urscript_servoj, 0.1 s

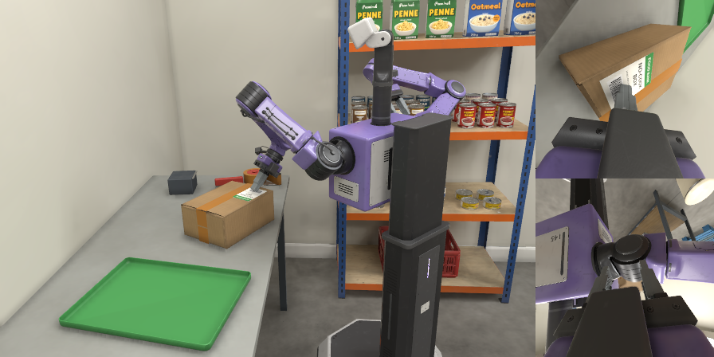R joints 158 74 64 134 66 -160 156, 151 -236 375, -68 7 -73, -11 -99 1, 51. L joints 139 26 36 123 -48 -103 -82, 415 268 142, 6 64 -76, 8 76 65, 0. Torso joints 667. Base. Camera -918 1193 777, 75 -56 -35, -61 -79 -4
servoj([2.7580, 1.2898, 1.1115, 2.3355, 1.1602, -2.7995, 2.7287]) # right
rq_move(116) # right
servoj([2.4263, 0.4592, 0.6222, 2.1523, -0.8297, -1.7961, -1.4273]) # left
rq_move(255) # left
set_torso([0.667])
set_base([0.000, 0.000, 0.0000])

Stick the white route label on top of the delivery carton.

servoj([2.7539, 1.2842, 1.1105, 2.3310, 1.1558, -2.7979, 2.7236]) # right
servoj([2.4134, 0.4590, 0.6185, 2.1491, -0.8467, -1.7841, -1.4255]) # left
set_base([0.000, 0.000, -0.0005])
